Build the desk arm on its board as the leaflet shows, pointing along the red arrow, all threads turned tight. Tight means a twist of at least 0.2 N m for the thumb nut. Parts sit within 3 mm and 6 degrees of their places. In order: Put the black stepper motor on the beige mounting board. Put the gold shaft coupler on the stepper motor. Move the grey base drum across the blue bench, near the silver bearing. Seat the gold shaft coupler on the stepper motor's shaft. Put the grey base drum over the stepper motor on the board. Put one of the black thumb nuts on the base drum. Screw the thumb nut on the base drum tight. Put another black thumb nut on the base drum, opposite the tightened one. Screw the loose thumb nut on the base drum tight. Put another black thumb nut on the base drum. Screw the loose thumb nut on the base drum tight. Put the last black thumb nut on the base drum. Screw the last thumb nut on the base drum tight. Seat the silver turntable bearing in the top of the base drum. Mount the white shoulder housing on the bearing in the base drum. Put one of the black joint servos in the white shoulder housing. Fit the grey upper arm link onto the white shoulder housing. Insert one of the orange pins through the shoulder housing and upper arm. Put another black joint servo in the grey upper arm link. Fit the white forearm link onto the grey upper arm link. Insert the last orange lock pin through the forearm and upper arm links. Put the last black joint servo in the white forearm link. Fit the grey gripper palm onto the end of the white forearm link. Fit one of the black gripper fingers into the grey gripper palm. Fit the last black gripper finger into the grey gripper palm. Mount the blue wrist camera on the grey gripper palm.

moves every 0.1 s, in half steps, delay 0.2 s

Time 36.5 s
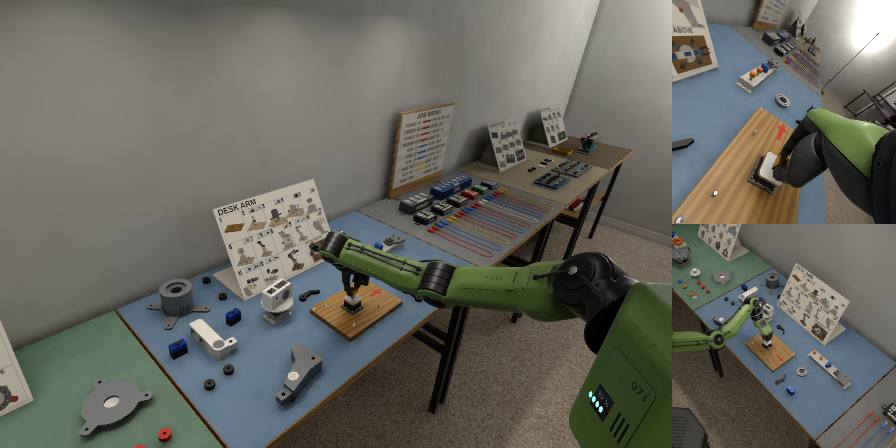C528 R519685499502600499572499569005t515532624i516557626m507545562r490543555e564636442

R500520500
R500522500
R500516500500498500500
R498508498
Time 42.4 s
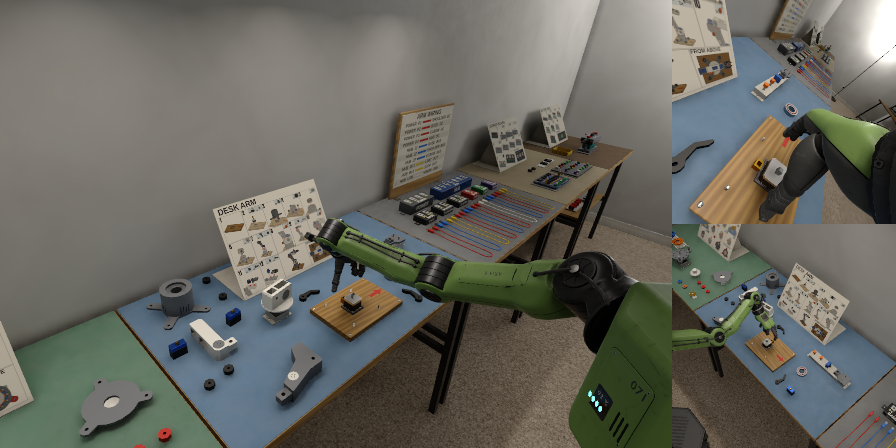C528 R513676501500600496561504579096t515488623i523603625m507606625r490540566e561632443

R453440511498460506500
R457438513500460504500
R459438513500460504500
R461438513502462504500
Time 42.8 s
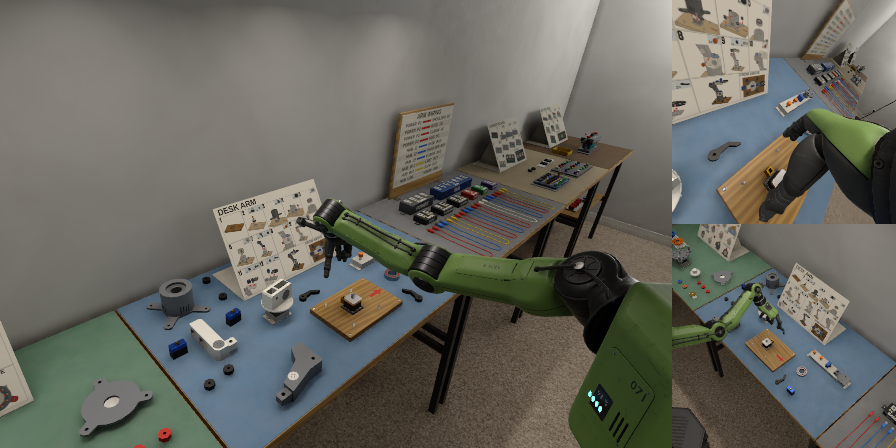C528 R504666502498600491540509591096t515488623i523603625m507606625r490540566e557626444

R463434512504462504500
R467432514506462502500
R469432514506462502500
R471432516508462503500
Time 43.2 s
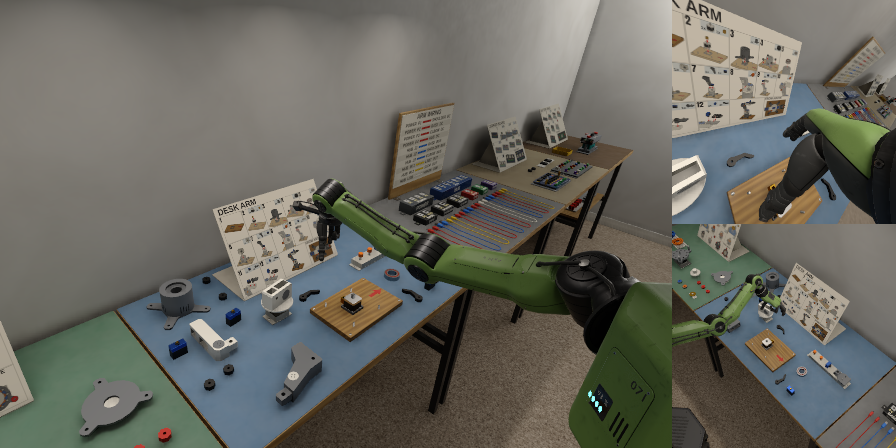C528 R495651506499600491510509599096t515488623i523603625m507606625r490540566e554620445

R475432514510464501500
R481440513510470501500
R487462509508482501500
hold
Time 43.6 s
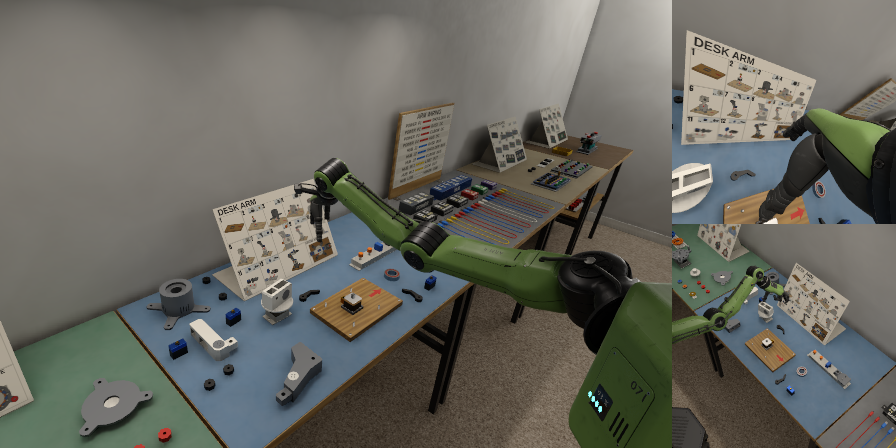C528 R490637509500600496483503598096t515488623i523603625m507606625r490540566e551613445

hold
hold
hold
hold
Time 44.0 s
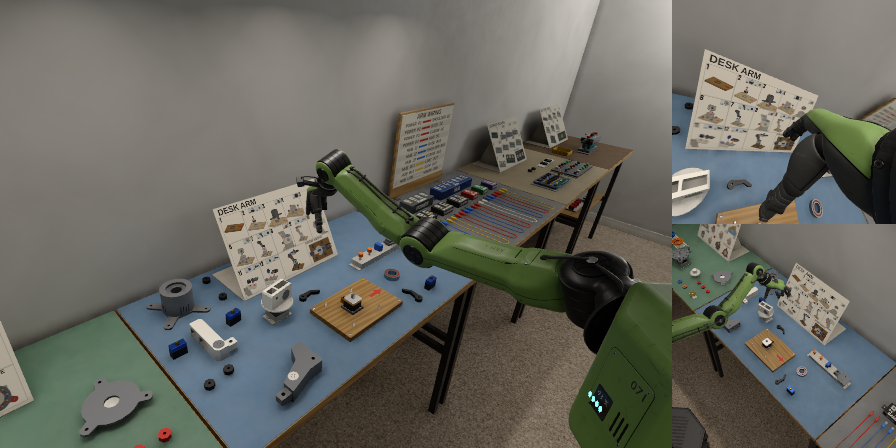C528 R488633510499600500475500597096t515488623i523603625m507606625r490540566e551610446

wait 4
B506500501
B517500502
B529500504
B539500505
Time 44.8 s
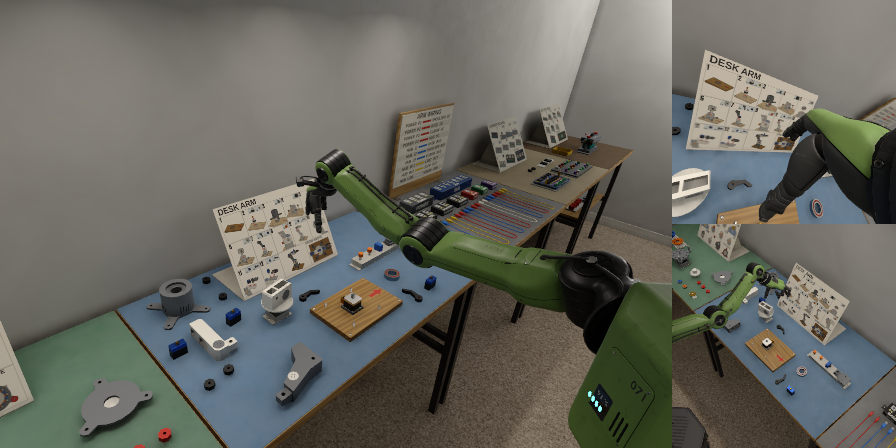C528 R487632510499600500475500597096t515488623i523603625m507606625r490540566e550611446

B548500507
B557500507
B563501508
B568501509
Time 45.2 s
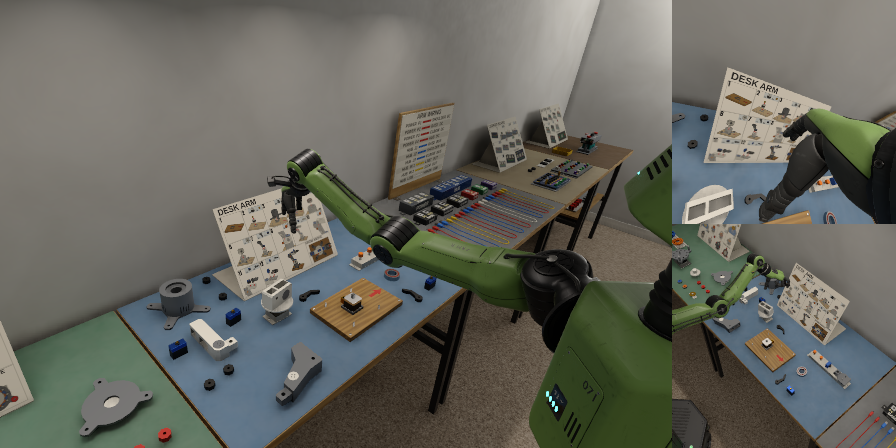C528 R467633508499600500474500596096t515488623i523603625m507606625r490540566e534611444

B570501509
B571500507
B569500508
B566501509
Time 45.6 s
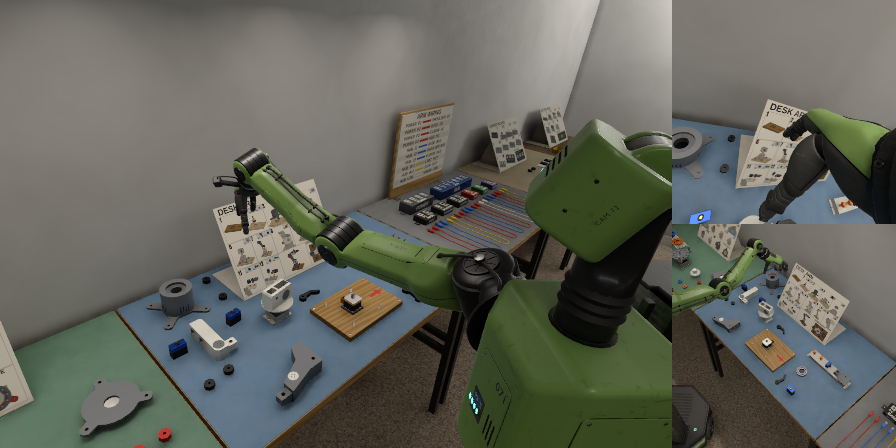C528 R435633503499600500471500596096t515488623i523603625m507606625r490540566e504611442

B561501509
B554500506
B546500504
B536500505
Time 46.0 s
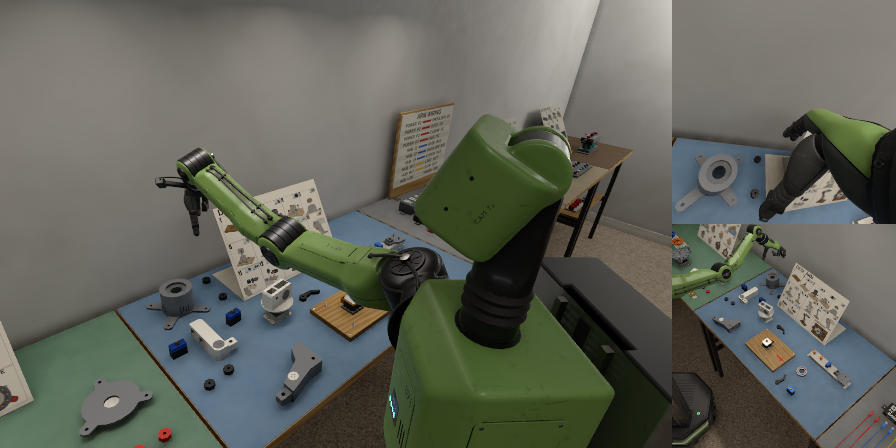C528 R407633499499600500469500595096t515488623i523603625m507606625r490540566e475611438

B524500504
B512500501
hold
hold
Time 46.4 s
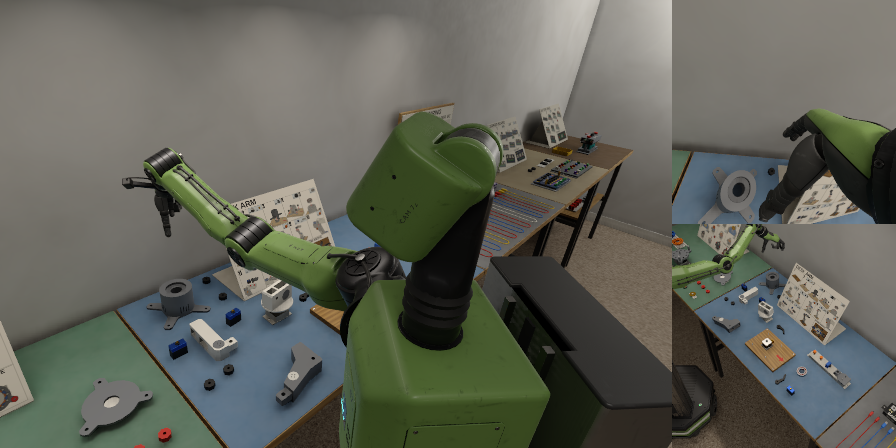C528 R389633496500600500468500595096t515488623i523603625m507606625r490540566e458611436

hold
hold
hold
hold
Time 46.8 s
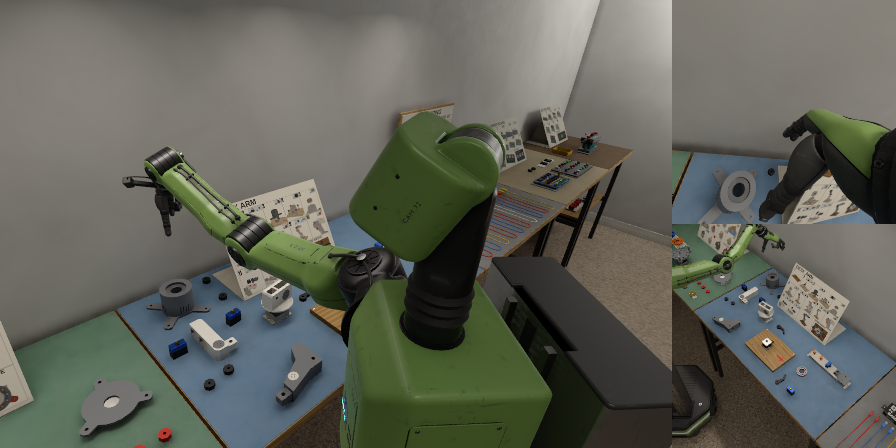C528 R390633496499600500468500595096t515488623i523603625m507606625r490540566e457611436

hold
hold
hold
hold
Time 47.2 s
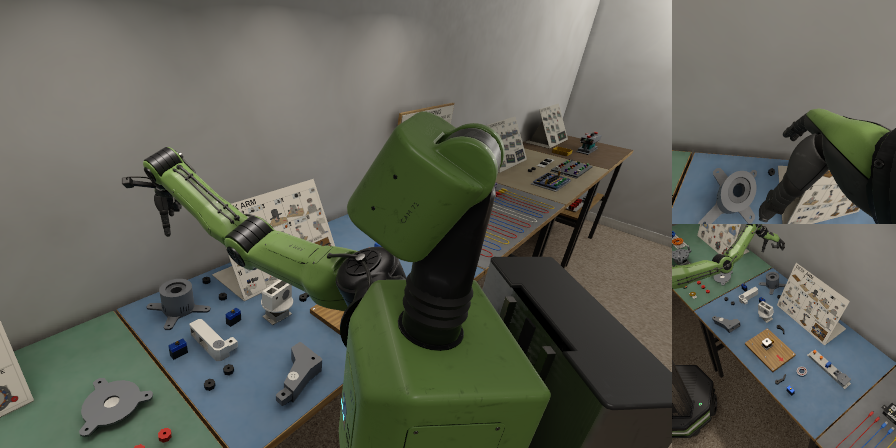C528 R390633496499600500468500595096t515488623i523603625m507606625r490540566e457611436

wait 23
R500502500
R500512500e500512500
R500528500e500528500
R500542498e500540500
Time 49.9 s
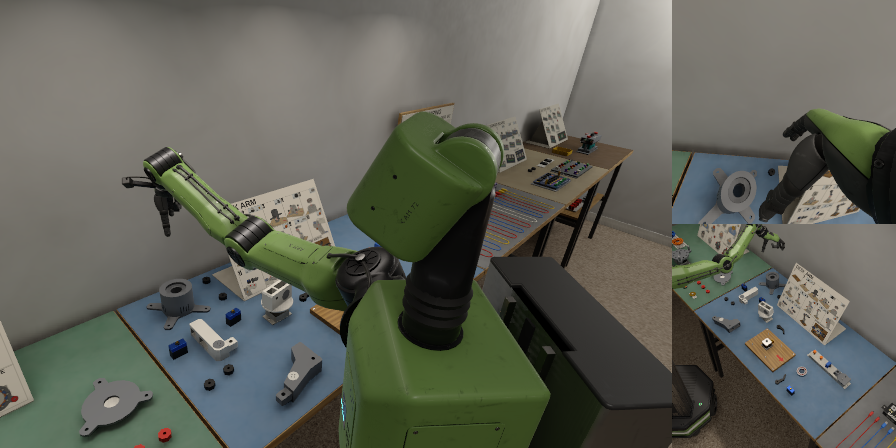C528 R390633496499600500468500595096t515488623i523603625m507606625r490540566e457611436

R500552500e500546500
R500550500e500548500
R500548498e500548500
R500544498e500546500
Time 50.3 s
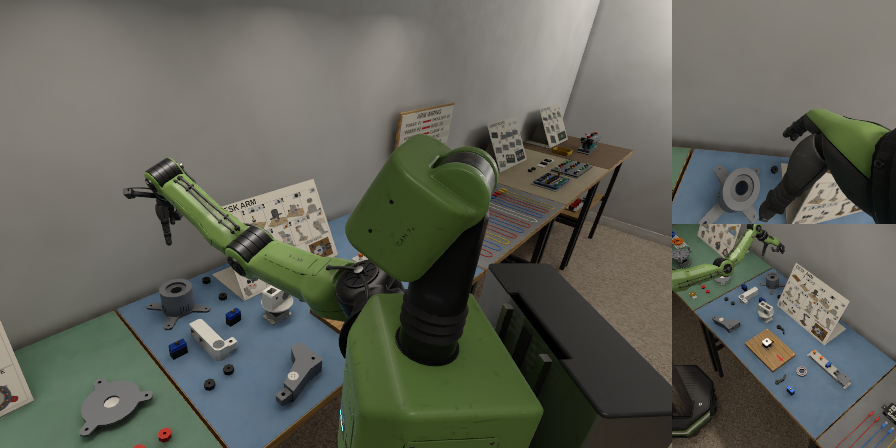C528 R390641496500600500468500595096t515488623i523603625m507606625r490540566e457618436

R500546500e500546500
R500546500e500546500
R502546500e500546500
R502544500e500546500
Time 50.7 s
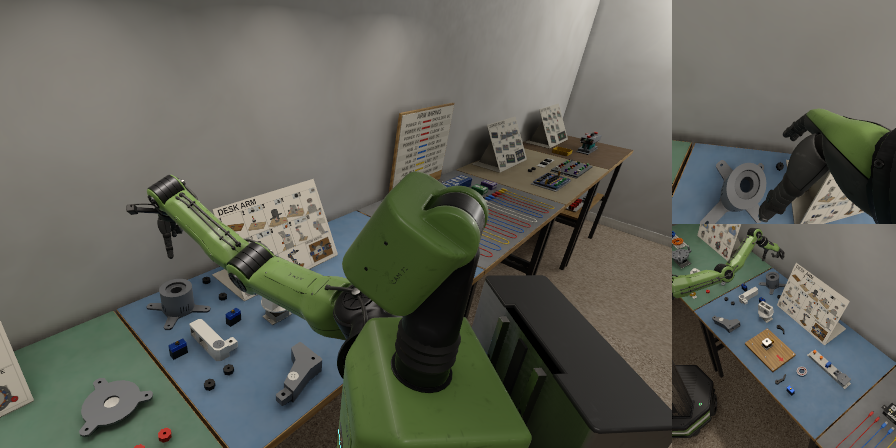C528 R390651496500600500468500595096t515488623i523603625m507606625r490540566e457628436

R502546500e500546500
R500546498e500546500
R500540498e500544500
R500526498e500534500
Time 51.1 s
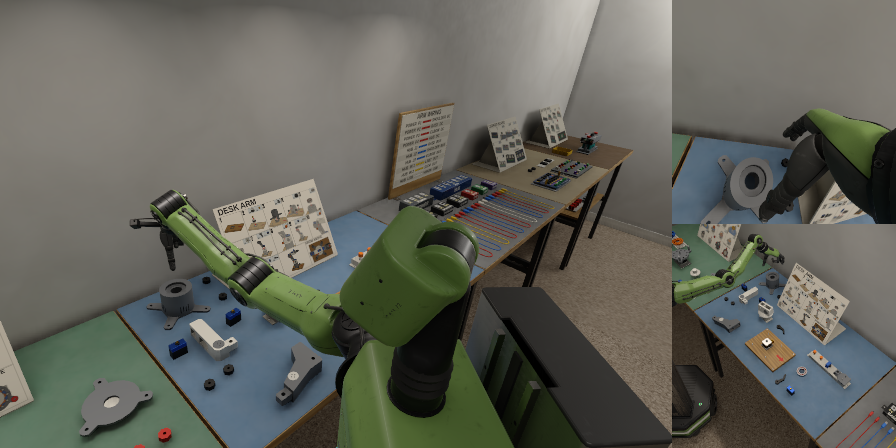C528 R390660496500600500468500595096t515488623i523603625m507606625r490540566e457637436

Re498516500
hold
hold
hold
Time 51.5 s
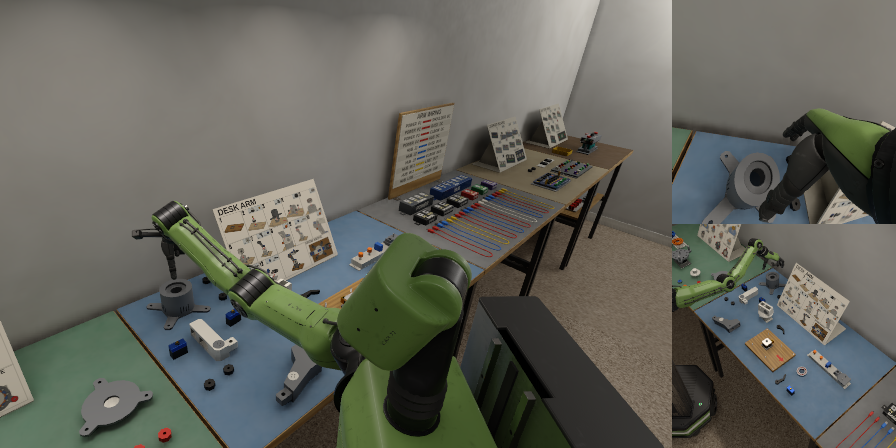C528 R390666496500600500468500595096t515488623i523603625m507606625r490540566e457644436

hold
hold
hold
hold
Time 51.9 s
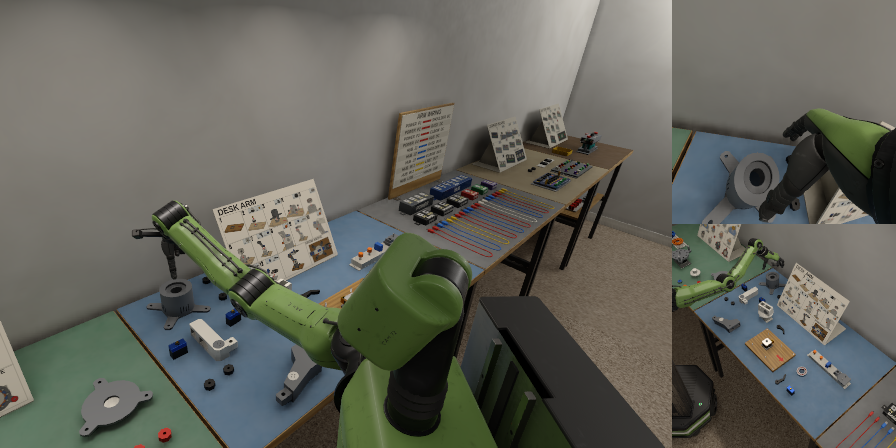C528 R390666496499600500468500595096t515488623i523603625m507606625r490540566e457644436

hold
hold
hold
R500500500
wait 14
R498522498500502500500
R494548496500506500500
R492570495500506500500
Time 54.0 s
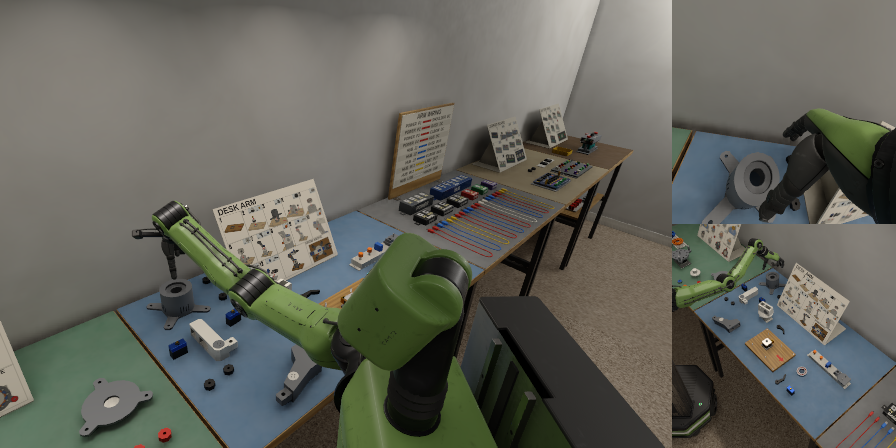C528 R390666496500600500468500595096t515488623i523603625m507606625r490540566e457644436

R494574498500506500500
R498570498500506500500
R500558498500506500500
R500546498
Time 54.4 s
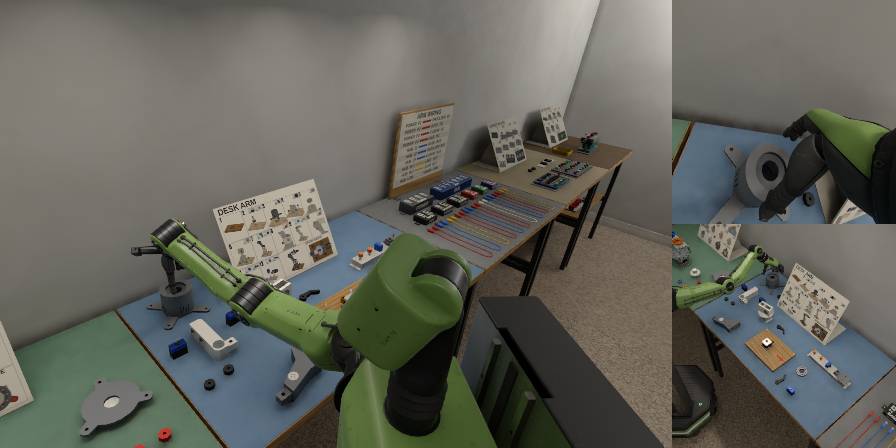C528 R389678495500600500472500596096t515488623i523603625m507606625r490540566e458649435

R500532500
R500518500
hold
Ri501503499
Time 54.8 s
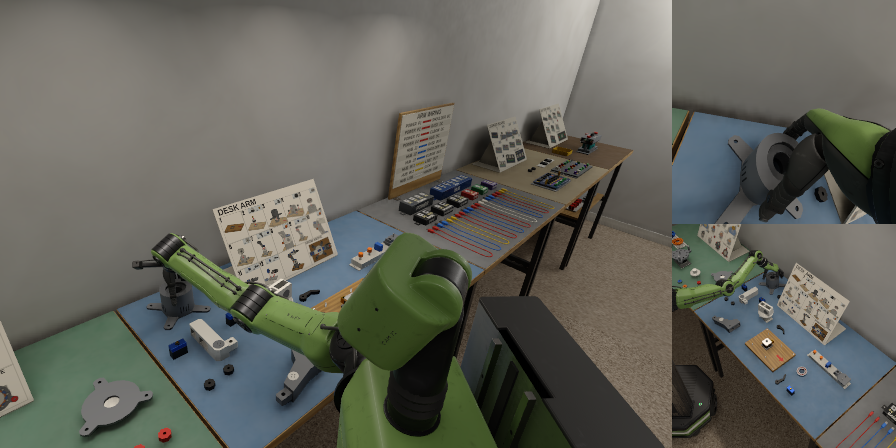C528 R389689495500600500475500597096t515488623i523603625m507606625r490540566e458653434

Ri501504499
hold
Ri500502499
Ri500499500
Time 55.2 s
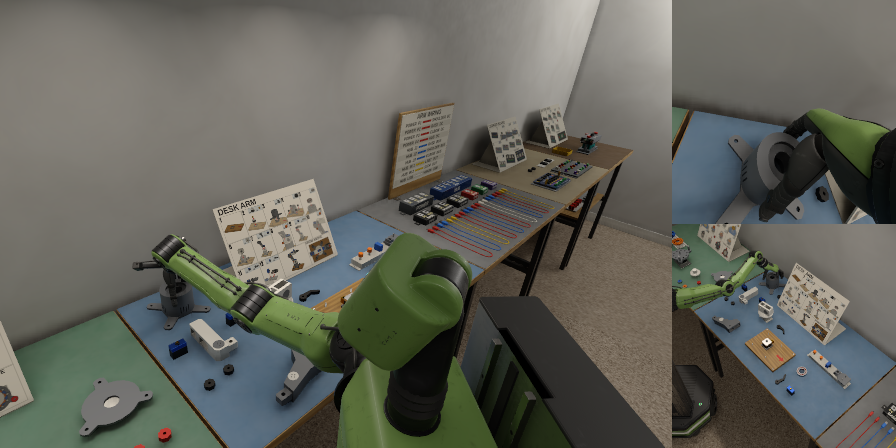C528 R389689495500600500474500597096t515488623i524605625m507606625r490540566e458653434

Ri500499500
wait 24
Rt500503501i500499501m500499500
R502500498500502500500t500510501i500490501m500494500
Rt500509501i500491501
Rm500494500
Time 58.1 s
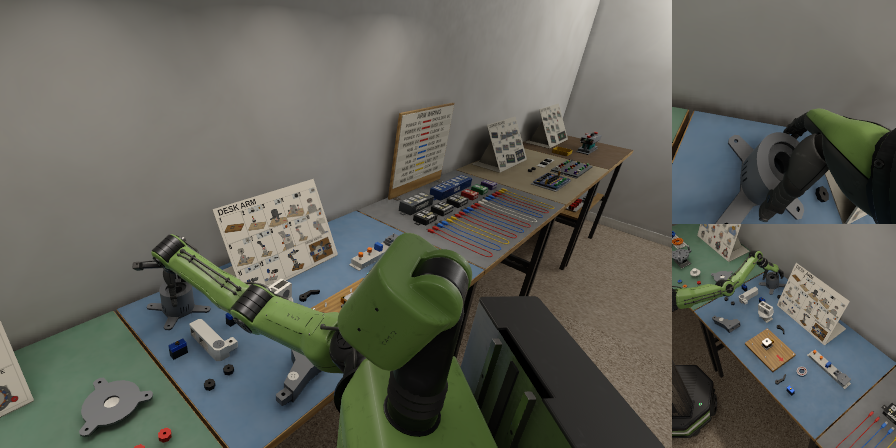C528 R389689495500600500474500597096t515488623i524606624m507606625r490540566e458653434

Rt499499500i500501500m500494500
Rm500494500
Rm500495500
Rt500509501i499495500m500497500
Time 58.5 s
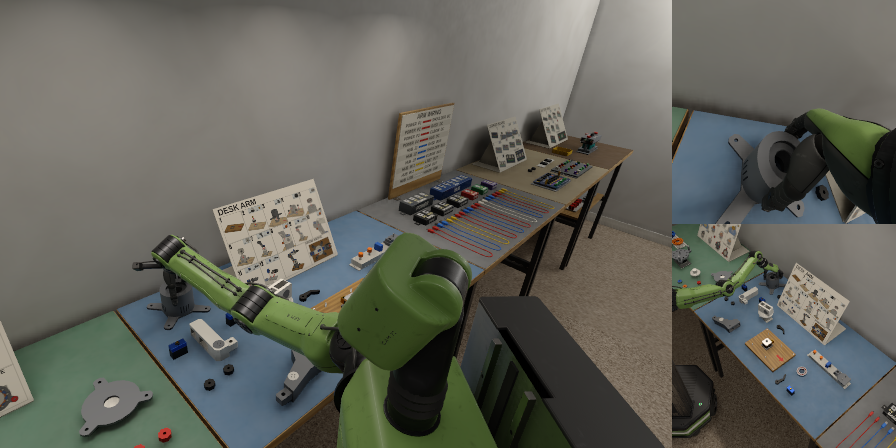C528 R389689495500600500475500597088t515495624i524598625m507598625r490540566e459653434

Rt501524502i499488501m500492500r500501498
Rt502537500i499483502m500485500r500500497
Rt502538499i499482502m499481499
Rt501537498i499480501m499480498r500500497
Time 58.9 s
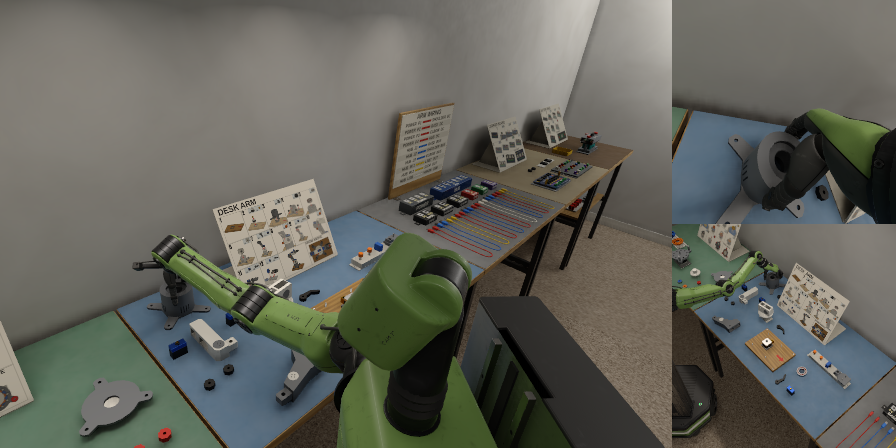C528 R389689495500600500475500597083t515498625i524596625m507596625r490541565e459653434

Rr500500497
hold
Rr500500497
hold
hold
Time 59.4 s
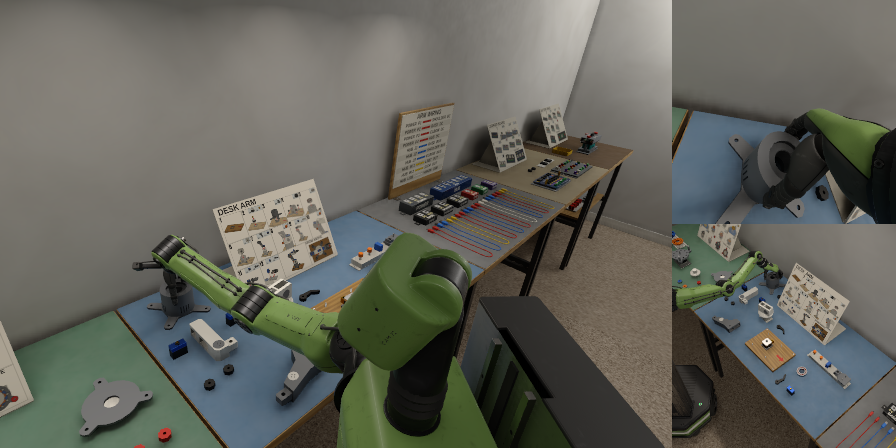C528 R389689495500600500475500597082t515499625i524595625m506595625r490540561e459653434

R500482498r500501498
R498462494500498500500
R491442479500496502500
R486434463498494502500r500501499
